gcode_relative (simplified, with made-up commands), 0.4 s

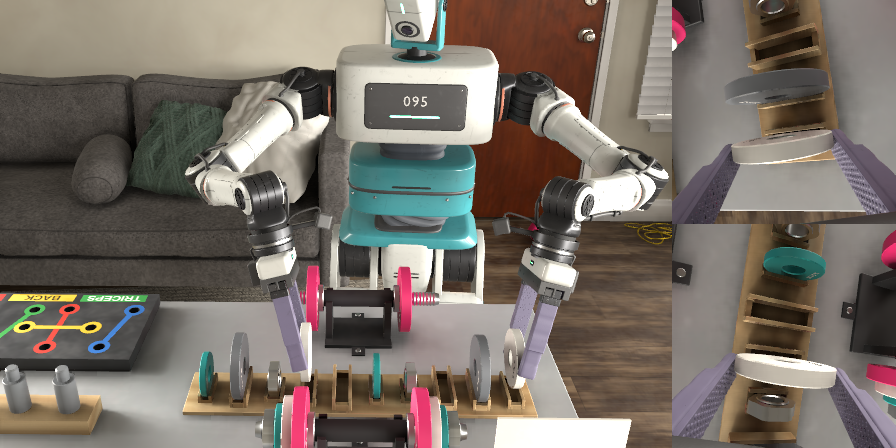R 636 -171 81, 28 26 -93, 95 7 30, 91. L 616 172 75, 30 -22 -93, -95 -7 -30, 91. Base. Camera 1555 -28 752, -90 -8 -43, -9 100 0

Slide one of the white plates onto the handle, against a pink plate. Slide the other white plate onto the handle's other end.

T1 G91 G1 X-67.4 Y-44.5 Z35.8 A0.0 B1.4 C0.3 S78.0
T2 G91 G1 X-57.6 Y-24.5 Z32.8 A-0.3 B0.9 C0.1 S77.5
